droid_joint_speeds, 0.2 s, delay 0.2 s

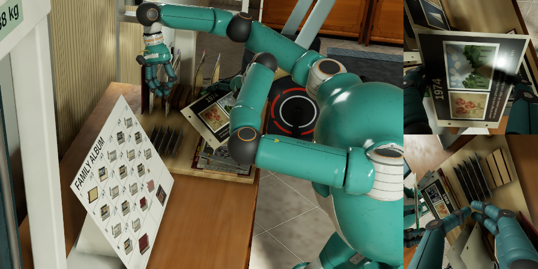R joints 112 77 -70 67 117 -108 61, 543 -349 166, -19 28 -94, 74 -59 -33, 0, tips 0 -8 143, 12 9 145, -12 8 145. L joints 118 6 -59 96 64 -87 65, 357 -274 141, 29 -45 -84, -60 60 -53, 126, tips 0 81 141, 12 -82 141, -12 -82 141. Torso joints 392. Base. Camera 691 1389 1104, -13 -84 -53, -99 12 5

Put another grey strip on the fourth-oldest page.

[-0.14, -0.01, -0.01, 0.24, -0.30, 0.29, -0.29, 0.95, 0.000, -0.072, 0.034, 0.000, 0.053, 0.025, 0.000, 0.053, 0.026, 0.08, -0.22, 0.05, -0.46, 0.27, -0.29, 0.25, 0.00, 0.000, 0.000, 0.000, 0.000, 0.000, 0.000, 0.000, 0.000, 0.000, 0.000, 0.000, 0.000, 0.00]
